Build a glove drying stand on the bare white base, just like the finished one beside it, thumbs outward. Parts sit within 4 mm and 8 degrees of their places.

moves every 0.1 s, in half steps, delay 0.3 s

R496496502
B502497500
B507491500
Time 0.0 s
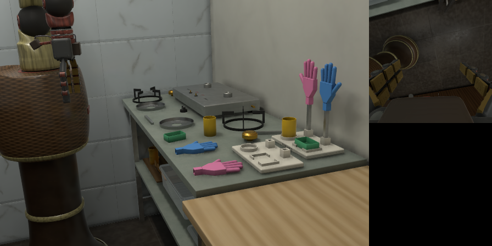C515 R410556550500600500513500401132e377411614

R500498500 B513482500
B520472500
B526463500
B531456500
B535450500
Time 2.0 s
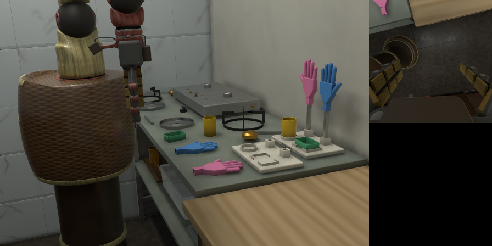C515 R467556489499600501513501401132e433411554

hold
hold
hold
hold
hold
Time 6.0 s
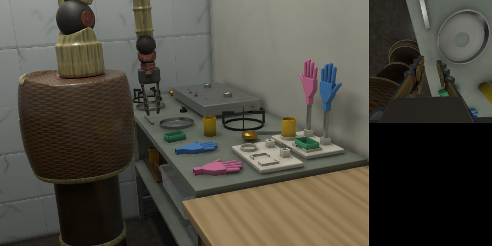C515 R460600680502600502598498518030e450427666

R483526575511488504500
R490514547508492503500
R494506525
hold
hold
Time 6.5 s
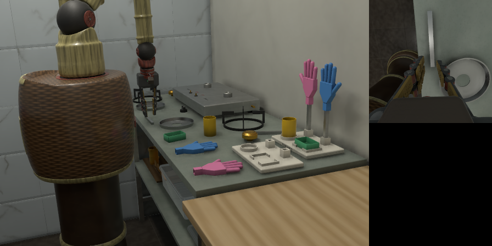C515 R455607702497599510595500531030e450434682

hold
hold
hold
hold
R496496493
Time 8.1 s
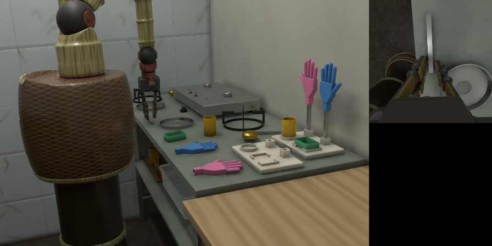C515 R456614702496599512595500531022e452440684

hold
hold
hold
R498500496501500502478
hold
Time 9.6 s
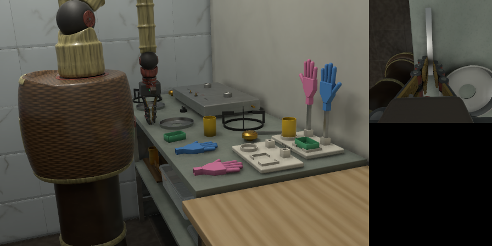C515 R456616701495599512595501531011e454443685

R567420445495512489500
R586434426490512489500
R599448420485510487500
R604456417482508486500
R604460417480506486500
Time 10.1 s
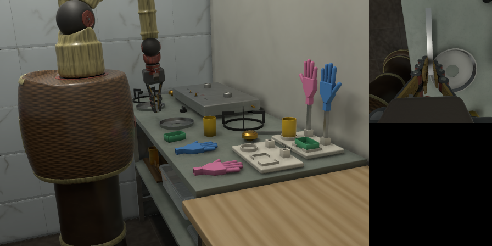C515 R469599692503600509597495525011e456427670

R602462414476504487500
R602464412473502486500
R603466409471502487500
R603464411469502486500
R602464409467502487500
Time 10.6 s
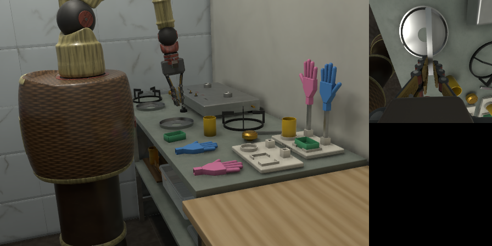C515 R495590670513599491597490522011e465420656

R600464408465504488500
R600462408463504487500
R599462407461506488500
R597466403459504489500
R595470399453502490500
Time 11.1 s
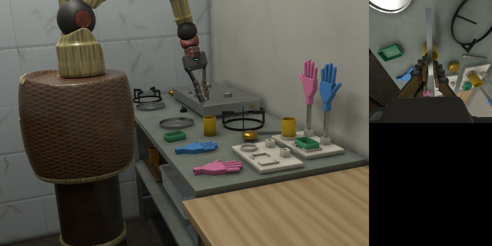C515 R521581648520591464597487523011e473421649

R594476396449500492500
R591480395443500493500
R589482391439498494500
R586486389437498493500
R584488390437500491500
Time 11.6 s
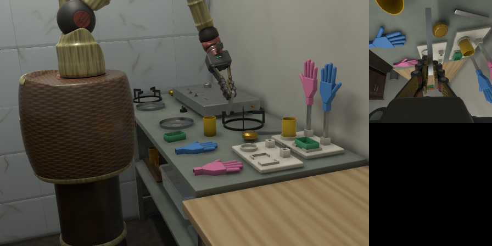C515 R546574622524568431596491525011e486433647

R577494398441500489500
R565498410446500491500
R546500435461498493500
R528500457475498494500
R511498481487498495500
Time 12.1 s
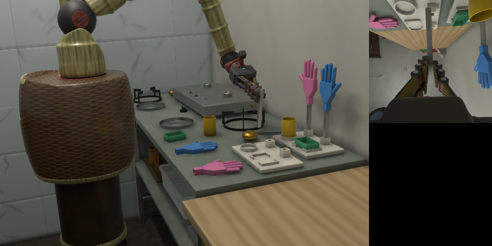C515 R566572596525525406597500526011e504461643

R501500493
hold
R499498498
R498500496
R496508497
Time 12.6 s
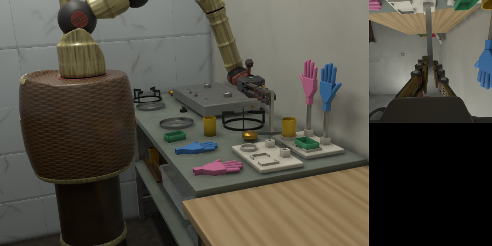C515 R570573591527512404596500527011e508469641

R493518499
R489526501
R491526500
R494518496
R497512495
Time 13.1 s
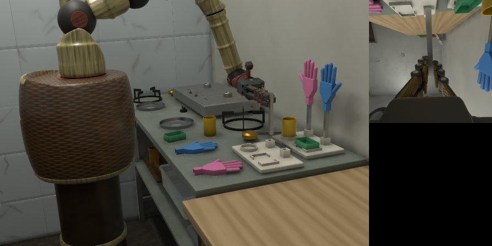C515 R569576591526512404596501527011e508472642

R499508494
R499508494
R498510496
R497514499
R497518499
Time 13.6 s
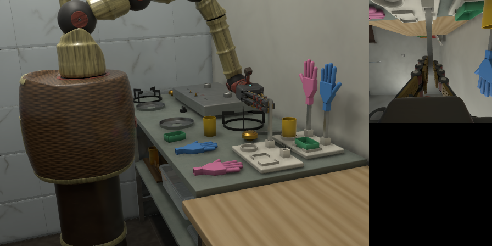C515 R569581591526512404596500527011e509476642

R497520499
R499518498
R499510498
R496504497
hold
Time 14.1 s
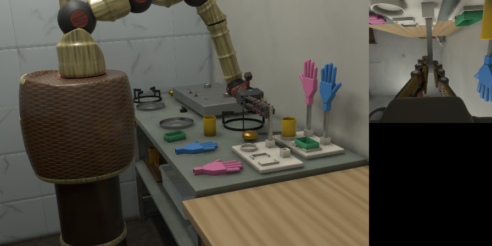C515 R569586591526512404596501527011e510481642

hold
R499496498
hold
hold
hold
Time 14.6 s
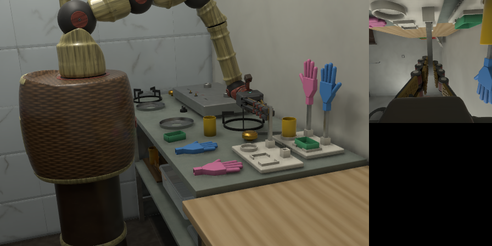C515 R569587591527512404596500527011e510481642

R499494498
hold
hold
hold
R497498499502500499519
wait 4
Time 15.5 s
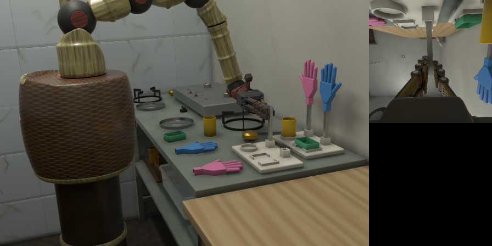C515 R569586591526513404596501527011e510481642

R497494499
R493490512
R490488529504502498500
R490492543526512485500
R494500547552526470500
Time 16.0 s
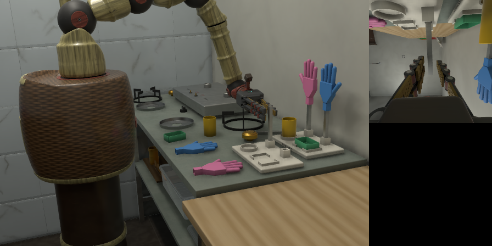C515 R569586592526513404596500527030e510480643

R499508552572538460500
R501518557579546457500
R506522562581552456500
R509524567581558456500
R509526569580564458500
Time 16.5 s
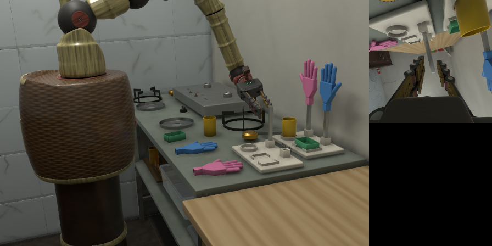C515 R567587604515543411596474503030e506465643

R509528572578570459500
R510536575578578459500
R509542578577586462500
R509546573571586467500
R510542562560580473500
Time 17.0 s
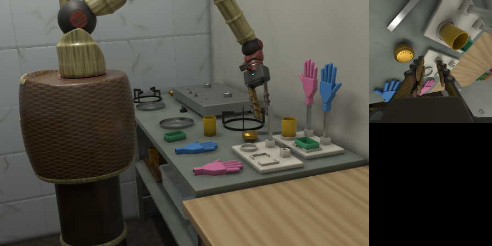C515 R569595622502588452564462433030e504451633

R508532543543560479500
R505518524527540487500
R501506511514520493500
hold
hold
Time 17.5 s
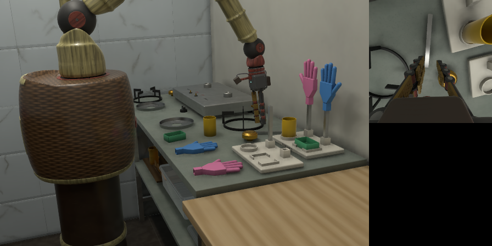C515 R572606638511599496501496400030e505451626

hold
R496506496500500500492
R495518494
R492534493
R495540494
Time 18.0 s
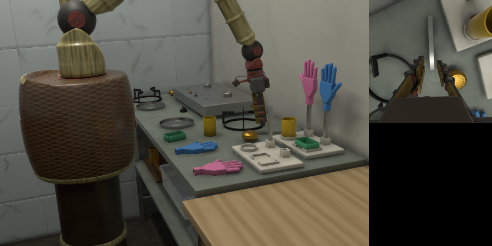C515 R572607639512599500496500400030e505451625

R496534496
R498520496
R497508499
hold
hold
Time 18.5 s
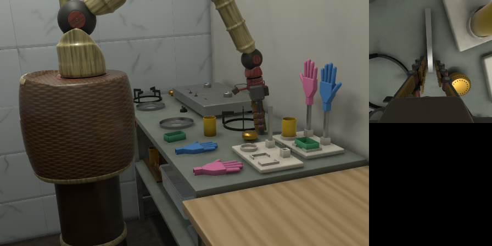C515 R571616638512599499496500400022e508457626

hold
R499496498500500500478
hold
hold
hold
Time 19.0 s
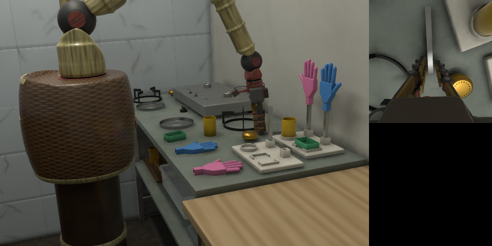C515 R571617638512599499496500400022e508458626

hold
hold
hold
R498494496
R498480496
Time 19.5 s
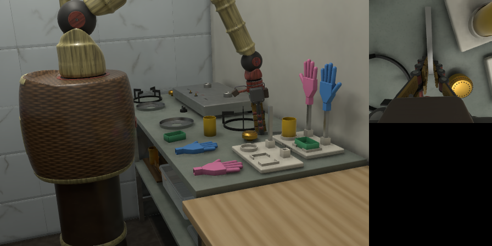C515 R571617638512599499496500400012e508458626

R497458495498496501500
R493426477486470507500
R487402451470444515500
R477396422457428521500
R467404402449426527500
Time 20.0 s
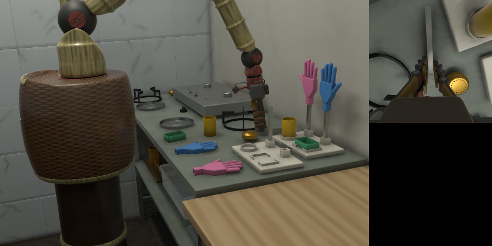C515 R571609636511599497503497400011e506452625

R460416388443424535500
R461420385437422540500
R458424383432420547500
R460428382429420555500
R470436381425422561500
